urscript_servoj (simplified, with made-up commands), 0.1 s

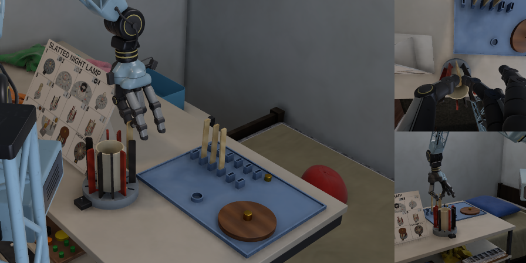R joints -16 54 -41 105 44 42 86, 671 -177 218, -7 -7 -100, -70 -71 10, 0, tips 0 -13 175, 30 94 177, 0 11 178, -30 95 176. Torso joints 730. Base. Camera -799 -397 1053, 86 2 -51, 5 -100 5
servoj([-0.2862, 0.9433, -0.7225, 1.8356, 0.7745, 0.7264, 1.4957])
rq_move(255)
set_thumb([0.000, -0.013, 0.175])
set_index([0.030, 0.094, 0.177])
set_middle([0.000, 0.011, 0.178])
set_ring([-0.030, 0.095, 0.176])
set_torso([0.730])
set_base([0.000, 0.000, 0.0000])

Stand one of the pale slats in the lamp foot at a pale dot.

servoj([-0.2782, 0.9617, -0.7050, 1.8362, 0.7875, 0.7109, 1.4901])
set_thumb([0.000, 0.000, 0.170])
set_index([0.030, 0.095, 0.176])
set_middle([0.000, -0.010, 0.167])
set_base([0.000, 0.000, 0.0001])
